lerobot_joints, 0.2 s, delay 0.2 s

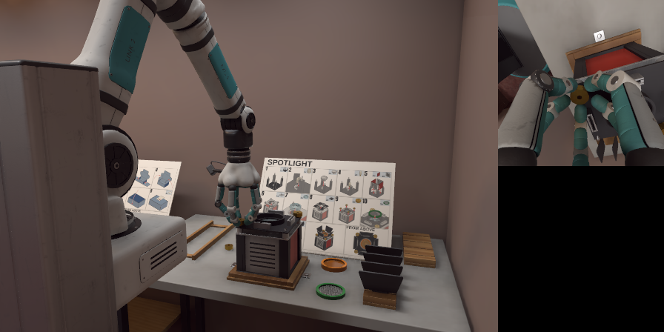R joints 10 17 123 0 40 62, 487 -74 961, 0 -1 -100, 32 -95 1, 29, tips 0 -21 145, 20 -8 145, 13 19 146, -14 18 145, -22 -7 146. Torso joints 703. Base. Camera -399 -443 1262, 92 36 -17, 36 -93 -1
{"j1.pos": 9.8, "j2.pos": 16.9, "j3.pos": 122.9, "j4.pos": -0.4, "j5.pos": 39.9, "j6.pos": 62.0, "grip.pos": 18, "thumb_x.pos": 0.0, "thumb_y.pos": -21.3, "thumb_z.pos": 145.2, "index_x.pos": 20.3, "index_y.pos": -7.6, "index_z.pos": 145.0, "middle_x.pos": 12.8, "middle_y.pos": 19.1, "middle_z.pos": 145.7, "ring_x.pos": -13.9, "ring_y.pos": 18.3, "ring_z.pos": 145.4, "little_x.pos": -22.0, "little_y.pos": -7.0, "little_z.pos": 145.8, "t1.pos": 703.0, "forward.pos": 0.0, "left.pos": 0.0, "turn_left.pos": 0.0}

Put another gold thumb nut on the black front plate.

{"j1.pos": 10.0, "j2.pos": 16.8, "j3.pos": 123.0, "j4.pos": -0.1, "j5.pos": 39.8, "j6.pos": 13.2, "grip.pos": 18, "thumb_x.pos": 0.0, "thumb_y.pos": -22.3, "thumb_z.pos": 146.2, "index_x.pos": 21.3, "index_y.pos": -7.6, "index_z.pos": 146.0, "middle_x.pos": 12.8, "middle_y.pos": 19.1, "middle_z.pos": 146.7, "ring_x.pos": -13.9, "ring_y.pos": 18.3, "ring_z.pos": 146.4, "little_x.pos": -21.6, "little_y.pos": -6.8, "little_z.pos": 145.5, "t1.pos": 703.0, "forward.pos": -0.2, "left.pos": 0.2, "turn_left.pos": 0.0}
